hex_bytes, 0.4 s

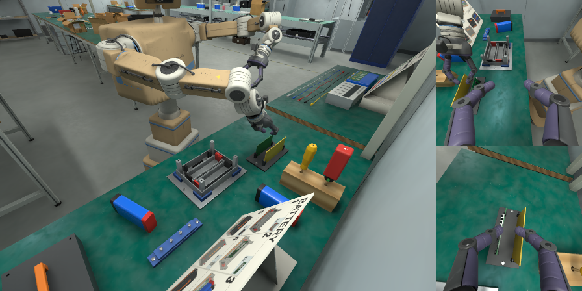R 207 449 647, 49 76 43, 78 -16 -60, 20, tips 0 -19 146, 0 18 146. L 120 320 821, -50 65 -58, -76 0 65, 52, tips 0 35 146, 0 -34 147. Base. Camera 578, 1 63 78, 100 -2 0

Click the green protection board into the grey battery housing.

7A47A89588697F8A6CD7A8008008008008008007F98037F7800800800972800800800800800800800800800
